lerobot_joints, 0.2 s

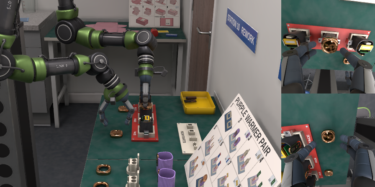R joints -34 -26 112 -27 -54 -136, 321 -107 60, 0 -1 -100, -100 0 0, 61, tips 0 -40 145, 12 39 147, -12 39 146. L joints -22 -1 96 38 -80 110, 428 10 97, 0 -1 -100, 0 -100 1, 61, tips 0 40 145, 12 -39 146, -12 -38 146. Torso joints 741. Base. Camera 410 -1377 706, 0 92 -39, 100 1 1
{"right_j1.pos": -34.4, "right_j2.pos": -26.4, "right_j3.pos": 111.5, "right_j4.pos": -27.0, "right_j5.pos": -53.8, "right_j6.pos": -135.8, "right_grip.pos": 49, "right_thumb_x.pos": 0.0, "right_thumb_y.pos": -39.8, "right_thumb_z.pos": 145.4, "right_index_x.pos": 11.5, "right_index_y.pos": 38.8, "right_index_z.pos": 146.6, "right_middle_x.pos": -11.5, "right_middle_y.pos": 38.8, "right_middle_z.pos": 146.5, "left_j1.pos": -21.7, "left_j2.pos": -1.3, "left_j3.pos": 96.4, "left_j4.pos": 37.6, "left_j5.pos": -80.3, "left_j6.pos": 110.2, "left_grip.pos": 49, "left_thumb_x.pos": 0.0, "left_thumb_y.pos": 39.9, "left_thumb_z.pos": 145.0, "left_index_x.pos": 11.5, "left_index_y.pos": -38.7, "left_index_z.pos": 146.1, "left_middle_x.pos": -11.5, "left_middle_y.pos": -38.3, "left_middle_z.pos": 146.2, "t1.pos": 741.3, "forward.pos": 0.0, "left.pos": 0.0, "turn_left.pos": 0.0}

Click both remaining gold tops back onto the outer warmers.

{"right_j1.pos": -34.8, "right_j2.pos": -26.3, "right_j3.pos": 111.1, "right_j4.pos": -27.3, "right_j5.pos": -53.5, "right_j6.pos": -135.2, "right_grip.pos": 49, "right_thumb_x.pos": 0.0, "right_thumb_y.pos": -40.1, "right_thumb_z.pos": 145.4, "right_index_x.pos": 11.5, "right_index_y.pos": 38.5, "right_index_z.pos": 146.6, "right_middle_x.pos": -11.5, "right_middle_y.pos": 39.1, "right_middle_z.pos": 146.5, "left_j1.pos": -17.2, "left_j2.pos": -9.0, "left_j3.pos": 105.6, "left_j4.pos": 38.4, "left_j5.pos": -84.3, "left_j6.pos": 107.6, "left_grip.pos": 49, "left_thumb_x.pos": 0.0, "left_thumb_y.pos": 39.9, "left_thumb_z.pos": 145.1, "left_index_x.pos": 11.5, "left_index_y.pos": -38.9, "left_index_z.pos": 146.9, "left_middle_x.pos": -11.5, "left_middle_y.pos": -38.6, "left_middle_z.pos": 147.0, "t1.pos": 741.3, "forward.pos": -0.1, "left.pos": -0.1, "turn_left.pos": 0.0}
